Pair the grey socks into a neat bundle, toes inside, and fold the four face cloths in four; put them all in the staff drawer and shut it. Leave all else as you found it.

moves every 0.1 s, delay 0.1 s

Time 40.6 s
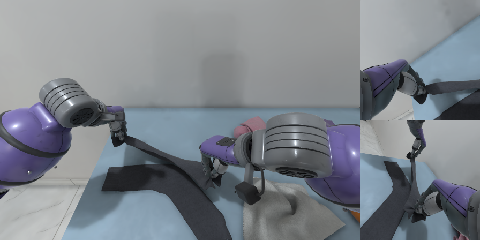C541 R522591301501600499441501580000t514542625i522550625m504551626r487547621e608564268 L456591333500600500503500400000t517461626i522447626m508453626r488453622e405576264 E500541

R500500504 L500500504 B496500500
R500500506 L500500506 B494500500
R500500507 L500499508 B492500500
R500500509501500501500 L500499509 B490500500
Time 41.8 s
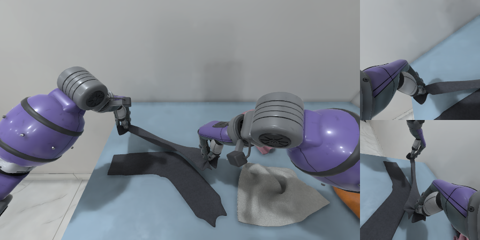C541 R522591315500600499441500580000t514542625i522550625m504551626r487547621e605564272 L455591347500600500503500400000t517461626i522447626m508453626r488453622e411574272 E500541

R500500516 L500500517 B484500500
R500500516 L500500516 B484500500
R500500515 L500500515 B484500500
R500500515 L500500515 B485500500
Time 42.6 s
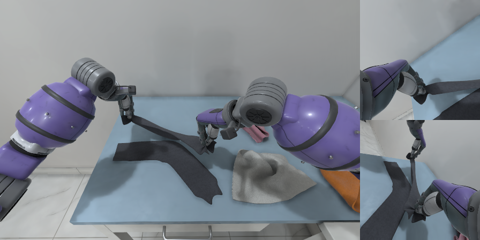C541 R522591328500600499441500580000t514542625i522550625m504551626r487547621e601564276 L455591360500600500503500400000t517461626i522447626m508453626r488453622e417572278 E500541

R500500509 L500500509 B491500500
R500500508 L500500508 B492500500
R500501506 L500500507 B494500500
R500500504 L500500505 B495500500
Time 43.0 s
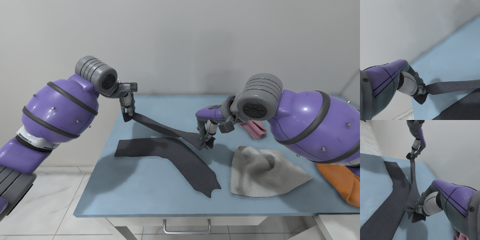C541 R522591331500600499441500581000t514542625i522550625m504551626r487547621e600563277 L455591363500600500503500400000t517461626i522447626m508453626r488453622e418571280 E500541

R500500503 L500500503
L500500501
R500500501
hold
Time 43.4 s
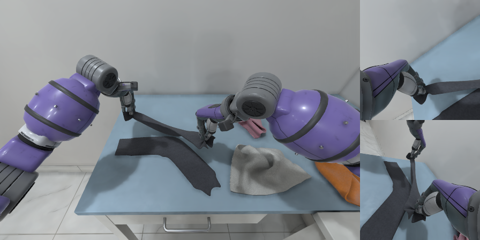C541 R522591332500600499441500581000t514542625i522550625m504551626r487547621e600563278 L455591364500600500503500400000t517461626i522447626m508453626r488453622e419571280 E500541

hold
hold
R500501497 L500501497
R500503494 L499502494
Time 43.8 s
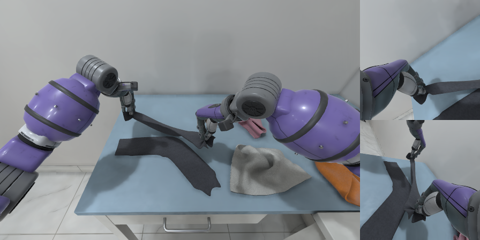C541 R522591332500600500441500581000t514542625i522550625m504551626r487547621e600563277 L455591364500600500503500400000t517461626i522447626m508453626r488453622e419571280 E500541

R500504491500499500500 L499504490500499500500
R500506488500498500500 L499506487
R500508486 L498507485500499500500
R500508485500499500500 L498507483500498500500
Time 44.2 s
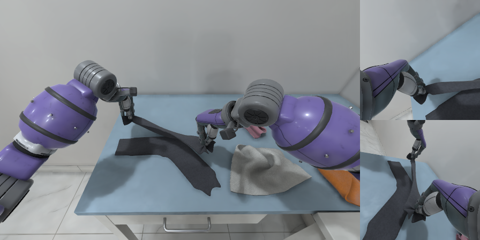C541 R522593327500600500439500579000t514542625i522550625m504551626r487547621e602564275 L455593359500600500504500400000t517461626i522447626m508453626r488453622e416573276 E500541

R500509484500498500500 L498509482
R500510484500498500500 L498510483
R500511484500498500500 L498510484499499500500
R500510485500498500500 L498510484499498500500
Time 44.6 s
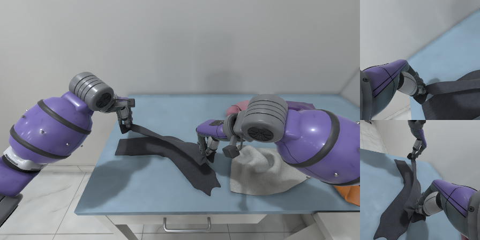C541 R522597320500600500437500578000t514542625i522550625m504551626r487547621e604566271 L454597351500600500507500400000t517461626i522447626m508453626r488453622e412577271 E500541

R500511485 L499511484500498500500
R500512485500499500500 L499512484500498500500
R500511486500498500500 L498511486
R500510489 L499510488500499500500
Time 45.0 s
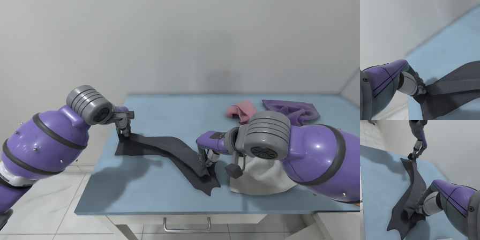C541 R522602314500600500435500576000t514542625i522549625m504551626r487547621e607568267 L453602344500600500509500400000t517461626i522447626m508453626r488453622e410580265 E500541

R500507492500499500500 L499508492
R500505495 L499506494499499500500
R500503497
hold
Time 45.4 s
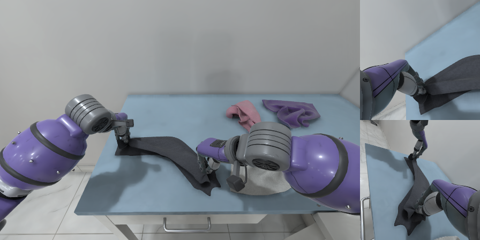C541 R522605311500600500435500576000t514542625i522549625m504551626r487547621e607569265 L453605341500600500510500401000t517461626i522447626m508453626r488453622e409581263 E500541

hold
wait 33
R500501500 L500501500
R500503499 L500503499
R500505498 L500505498
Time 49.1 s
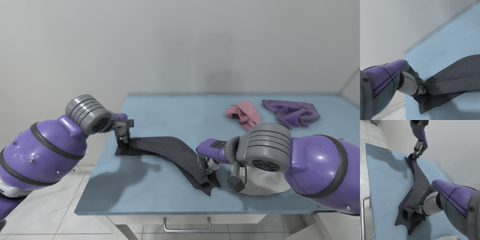C541 R522605311500600500435500576000t514542625i522549625m504551626r487547621e607569265 L453605341500600500510500401000t517461626i522447626m508453626r488453622e409581263 E500541

R501507498 L499507498501500500500
R501508498 L499508498
R500509497 L500508497
R500508497 L500508497
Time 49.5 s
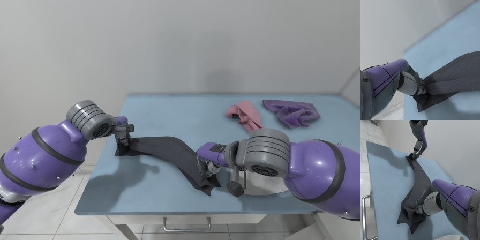C541 R522608310500600500435500576000t514542625i522549625m504551626r487547621e608571264 L453608340500600500510500401000t517461626i522447626m508453626r488453622e408582261 E500541

R501507498 L500508498
R501506499 L499506499
R500504499 L500504499
R500502499 L500502499
